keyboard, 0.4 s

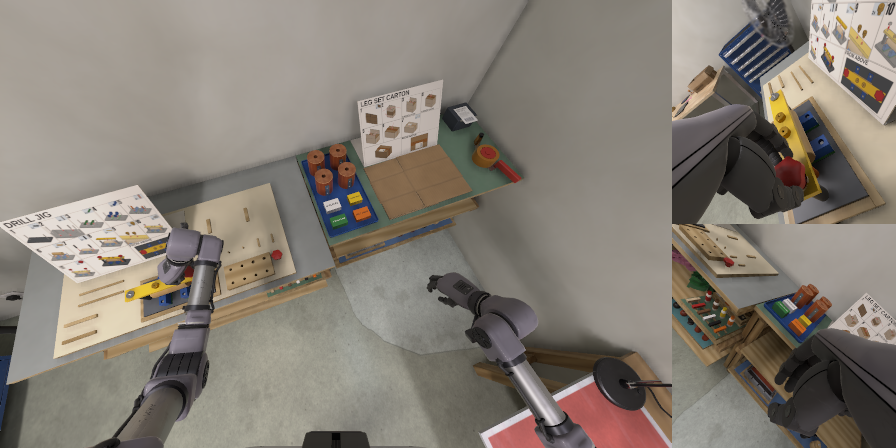R 319 740 91, 0 100 0, -57 0 82, 22, tips 15 29 124, 22 66 126, 5 65 125, -11 40 66, -27 38 60. L -513 771 170, 0 100 0, 89 0 45, 32, tips 15 -20 124, 22 -67 126, 5 -67 125, -12 -41 58, -27 -38 53. Base. Head 0 66. Camera 928, 0 91 41, 100 0 0

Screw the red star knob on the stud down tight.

R> x1 L> d1 w2 e45 x15 thumb -1 1 0 index 0 1 0 ring 0 -1 -2 little 0 -1 -1
